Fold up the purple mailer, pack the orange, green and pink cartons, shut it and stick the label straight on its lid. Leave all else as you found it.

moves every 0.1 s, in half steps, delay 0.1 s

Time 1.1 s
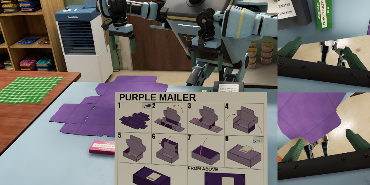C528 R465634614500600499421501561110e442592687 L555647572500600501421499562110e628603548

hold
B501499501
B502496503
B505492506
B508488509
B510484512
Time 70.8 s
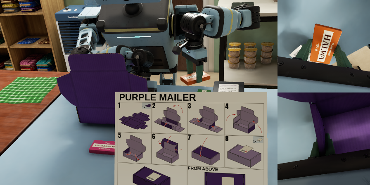C528 R483666521490587451403503525009e422627586 L536641535500600500463500593058e598598579

hold
R500500500500500500500
B500500502
B502498511
B505494526
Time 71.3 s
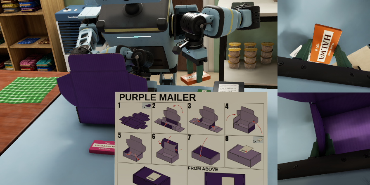C528 R483666521490587451403503525009e422627586 L536641535500600500463500593058e599598579

B508491542
B511489555
B512487564
B513486567
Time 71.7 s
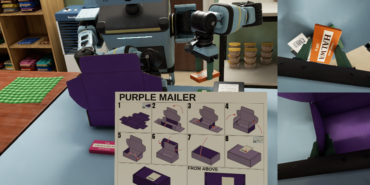C528 R497666519496587450401503513009e429627576 L549641539500600500453500588058e605598590

B513486566
B512488561
B510490552
B507492539
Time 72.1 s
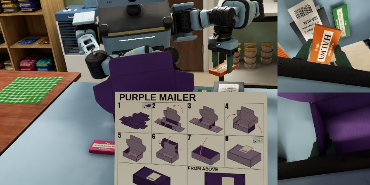C528 R521666519506587451400503493009e443627562 L568641549500600500436500577058e613598611

B504495524
hold
hold
R500516500 B500500500
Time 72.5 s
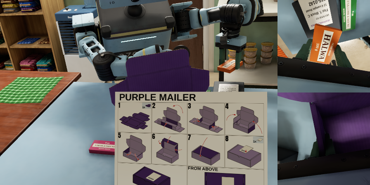C528 R531666521510587451401503485009e450627557 L575641555500600500430500571058e615598620

R500530500
R500526500
R500514502
hold
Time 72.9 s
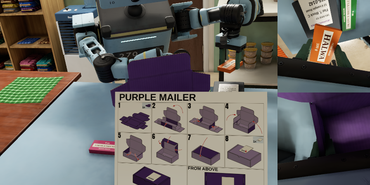C528 R531670521509587451401502485009e450630558 L575641555500600500430500571058e615598620

hold
R502498501500498500510 L491502490500488500500
R504488501500498502524 L485502481500476500500
R504472501503498503500 L481502476500474500500
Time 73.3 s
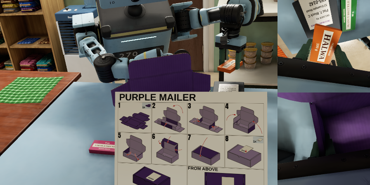C528 R532670521509587451401502485009e450630558 L575641554500600500427500569058e615598619

R503458505507496504529 L480502478500474500500
R502432510517498504500 L480502478500472500500
R497414513526500504527 L480502478498472500500
R479416514533500506500e509446504 L481504476498474500500
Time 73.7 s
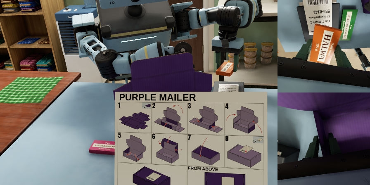C528 R532663521508589455401500483026e453624558 L571641550500600500416500555058e611597613

R456432513537500507510e491450496 L481504476500474500500
R425452507541502506500e461456483 L481502476500472500500
R406470503541502506505e438460477 L478502479500474500500
R398480497528500505500e415462474 L474502478500474500500
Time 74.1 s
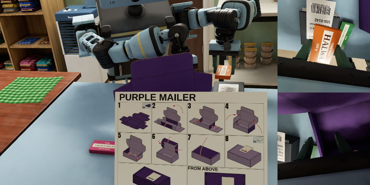C528 R525646524504598479401500483056e451613557 L567642544500600500407500536058e608596608

R396488496516498504500e401466476 L465504476500474500500
R394496490505494503500e396484479 L444504473500478500500
R395500486496492501503e389490487 L422502470498482500500e451486453
R393504486492492500500e389496493 L416504470498482500500e444486450
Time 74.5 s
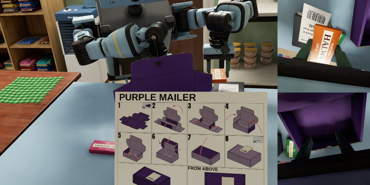C528 R503642524500600496402500482061e430607552 L560643539500600500401500517058e602595601

R394502488492490500500e391502501 L414502470500480500500e440488451
R396504487492490500500e399508507 L414504470500480500500e436492452
R397502485492492500504e401506515 L415504468498482500500
R397502485492492500500 L416504470498482500500
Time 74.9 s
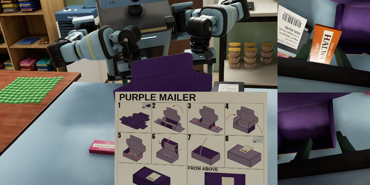C528 R477643520501599489403499474064e406607552 L539644532500600500400500500058e589592590

R399500485492490500500 L416506472500482500500
R397504485492490500500 L414520472500486500500
R400502482492490500504 L419532473498490500500
R419502473493478498500 L437552481498494500500
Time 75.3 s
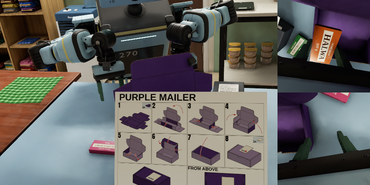C528 R455643516503598482405497468068e385609557 L520646525500600500401500487058e573592581

R441504462492466494503 L458570490e468532481
R462508448494454491500e466508519 L480582495e486536485
R474508440495446489504e482508511 L495584497e497540488
R478504438493444487500 L502566500e500528494
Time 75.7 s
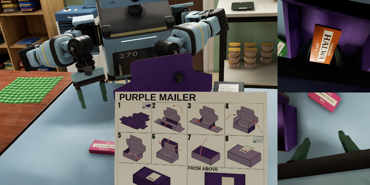C528 R441644510510597479413498450075e374612563 L510659522500600500401500485058e565600576

R478508439493442487503 L500546502e501522496
R479508441493442489500 L500524500
R481508441493442489500 L500516500502500500510
R482506447493448489500 L502506500500500500505
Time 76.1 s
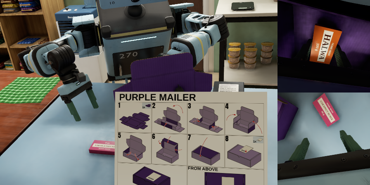C528 R436646494529594483447502415082e374615562 L510672522500600500401500485058e565605575

R483506457494456491500 L500502500500500500507
R492504475495474495500
R498502492498492499503
hold
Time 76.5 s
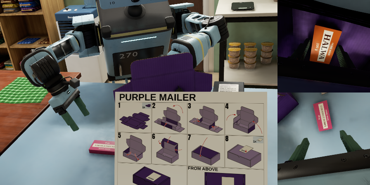C528 R433647485540591490476500403082e381617559 L510673522500600500401500485070e565606575

L500494502
L500466500
L500434500
L500410500e496452509
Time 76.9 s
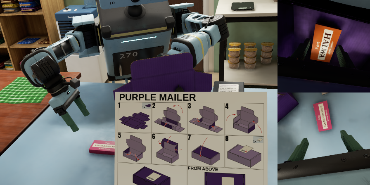C528 R433647485540591490476500403085e381617559 L510670522500600500401500485070e565604576

L503404503e499448513
L520422520500508500500
L539450540500516500500
L558476557500522500500
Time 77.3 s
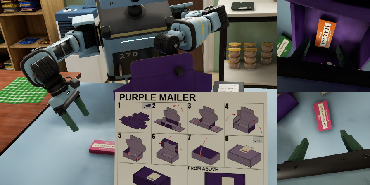C528 R432647485540591490476500403085e381617559 L512651524500600500401500487070e567594578

L571492567502526500500
L574498572502530500500e592496553
L575498574502530500500e587496558
L575500574502530500500e582502562
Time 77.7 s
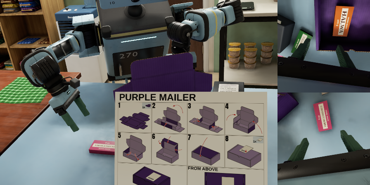C528 R433647485540591490476500403085e381617559 L524648536500600500400500503070e585592588

L574502572502530500500e578510565
R500498500 L566500566502526500500e567512561
L553500553502520500500e550510551
L530500529502512500500
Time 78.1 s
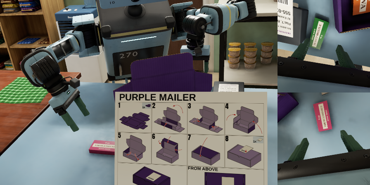C528 R433646485539591490476500403085e381616559 L542647553500600499404500527070e602594602

L511500510
hold
hold
hold
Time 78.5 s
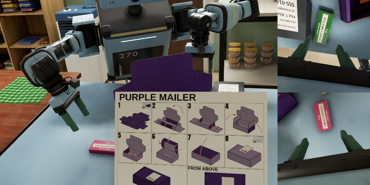C528 R432647485539591490476500403085e381616559 L545647557500600500405500533070e606595606

hold
hold
R499498502
hold
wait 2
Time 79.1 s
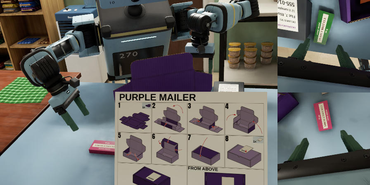C528 R432646485539591490476500403085e380616559 L545647557500600500405500532070e605595606

R531532492 L495544489500502500497
R560564483500500500497 L492584477500504500500
R573580477 L495592474e492536477
R567574479500502500496 L499576480e494526485
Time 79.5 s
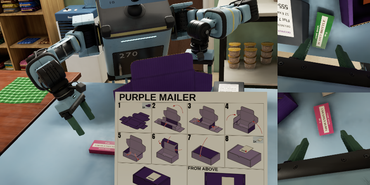C528 R439653484539591490476500403082e385619557 L545656555500600501406500534067e605599603

R547566488e534524489 L501562487
R526560495 L504552491
R512538497 L502538493
R504528499 L501530498
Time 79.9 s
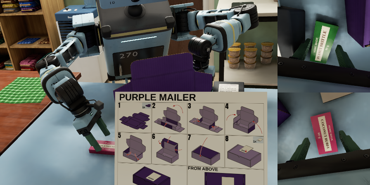C528 R449668481539591490475500403078e393625554 L545671552500600500406500534067e604604600

R500508498 L500514498
hold
hold
R500500500500500500484 L500500500500500500489
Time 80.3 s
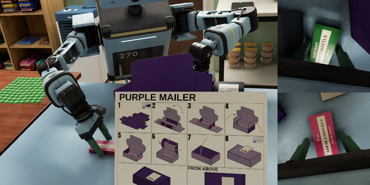C528 R450671481539591490475500403078e393627555 L545675551500600500406500534067e603606599

hold
hold
hold
R500500500500500500484 L500500502500500500490
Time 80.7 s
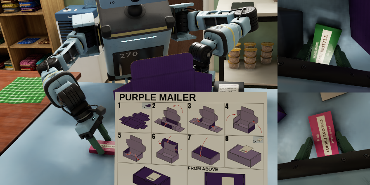C528 R450671481539591490475500403062e393627555 L545675551500600500406500534056e603606599

hold
L500500500
hold
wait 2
R500484500 L498482500
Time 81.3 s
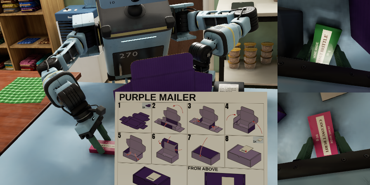C528 R450671481539591490475500403056e393627555 L545675551500600500406500534055e604606600

R500452500 L496450501
R498420500 L495420503
R495400503 L496404507
R493410504 L496408507e496458509
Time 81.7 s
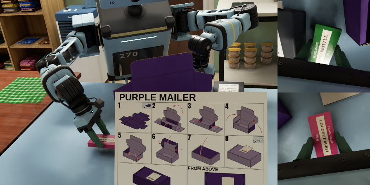C528 R450662481539591490475500403056e393623554 L544665552500600500406500534055e604602600

R494430501 L498422507e496462509
R496460499 L497450505e497478505
R498484499 L498478500e499490502
R500498500e498494500 L500496500
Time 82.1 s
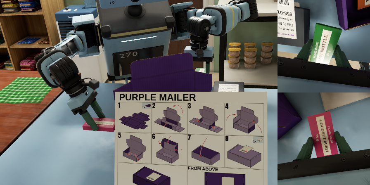C528 R448647481539591490475500403056e394615554 L544648553500600500406500534055e603595602

hold
hold
hold
R500500500
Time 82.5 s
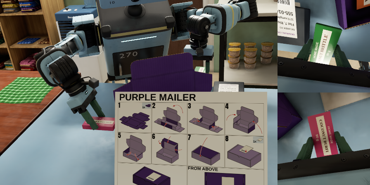C528 R448646481539591490475500403056e394615554 L544648553500600500406500534055e603594602

R499498502500504500500 L495500495
R485498512500520500500 L464498472500488500500
R471496522498536500500 L431496448500476500500
R462496528500544498500 L416494437500472500500
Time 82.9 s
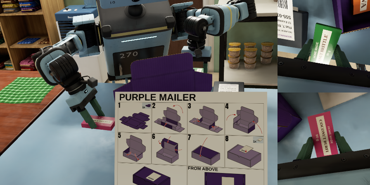C528 R446646483538592486465500406056e390615555 L539648549500600501404500528055e600594599

R463496532500544498500 L416494437498472500500e417488441
R472494534500546500500 L418496438498472500500e409488445
R479494538500546500500 L418496438498472500500e407494450
R489496546500544500500 L416496437498472500500e407500458
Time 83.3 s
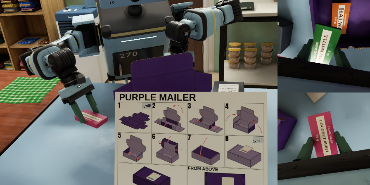C528 R439645490531591473435500424056e376616561 L520647535500600501400500507055e581592586

R499496552500544500500 L416496437498472500500e397502460
R504498555502546500500 L417500441498472500500e394510465
R504498555502546500500 L420510446498476500500e396516473
R504498557500546500500 L428536461498486500500e410526478
